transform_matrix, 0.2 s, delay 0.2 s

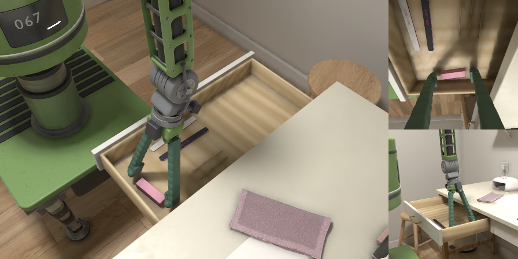R 538 36 43, 4 -30 -95, 99 13 0, 111. Camera 945 -191 856, -46 41 -79, 66 75 1
matrix: -0.126 0.991 0.036 0.538 0.946 0.131 -0.296 0.036 -0.298 -0.003 -0.955 0.043; gripper: 0.111

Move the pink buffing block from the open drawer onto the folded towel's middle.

matrix: -0.126 0.991 0.038 0.539 0.947 0.131 -0.294 0.031 -0.296 -0.001 -0.955 0.028
